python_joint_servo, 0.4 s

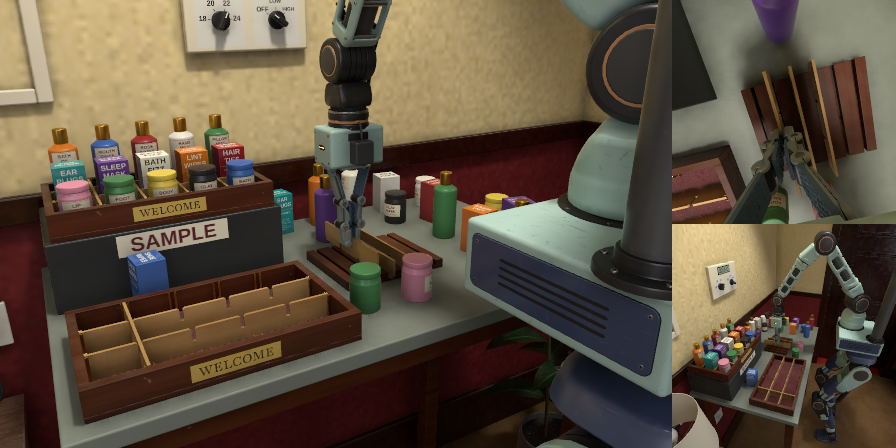R joints -23 35 -12 116 13 30 2, 455 97 863, 0 0 -100, 0 -100 0, 3. Torso joints 377. Base. Camera -311 536 1192, 83 -45 -33, -48 -88 -2
arm.servo_j([-0.393, 0.610, -0.201, 2.021, 0.226, 0.530, 0.036])
arm.gripper.move(0.003)
torso.move(0.377)
base.move(0.000, 0.000, 0.000)

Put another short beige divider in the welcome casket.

arm.servo_j([-0.546, 0.450, -0.274, 2.060, 0.192, 0.656, 0.150])
arm.gripper.move(0.000)
